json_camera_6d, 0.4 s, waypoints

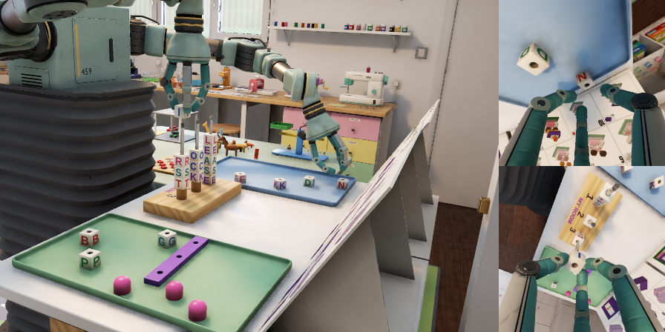R -132 -131 961, -6 96 28, 90 17 -40, 21, tips 0 -30 148, 10 7 148, -11 7 148. L 239 2 1216, 40 92 3, 45 -22 86, 34, tips 0 40 147, 15 -9 147, -15 -9 147. Base. Camera 395, 5 -96 -28
{"right": {"position": [-0.132, -0.131, 0.961], "rotation": [0.433, -0.230, 0.872, 0.900, 0.170, -0.402], "gripper": 0.021, "thumb": [0.000, -0.030, 0.148], "index": [0.010, 0.007, 0.148], "middle": [-0.011, 0.007, 0.148]}, "left": {"position": [0.239, 0.002, 1.216], "rotation": [-0.799, 0.327, 0.505, 0.453, -0.224, 0.863], "gripper": 0.034, "thumb": [0.000, 0.040, 0.147], "index": [0.015, -0.009, 0.147], "middle": [-0.015, -0.009, 0.147]}, "base": [0.000, 0.000, 0.000]}

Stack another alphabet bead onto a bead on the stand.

{"right": {"position": [-0.134, -0.104, 0.971], "rotation": [0.415, -0.218, 0.883, 0.909, 0.142, -0.392], "gripper": 0.007, "thumb": [0.000, -0.021, 0.145], "index": [0.007, 0.000, 0.145], "middle": [-0.010, 0.002, 0.147]}, "left": {"position": [0.246, 0.028, 1.220], "rotation": [-0.810, 0.332, 0.484, 0.427, -0.231, 0.874], "gripper": 0.034, "thumb": [0.000, 0.041, 0.147], "index": [0.015, -0.009, 0.147], "middle": [-0.015, -0.009, 0.147]}, "base": [0.000, 0.000, 0.000]}
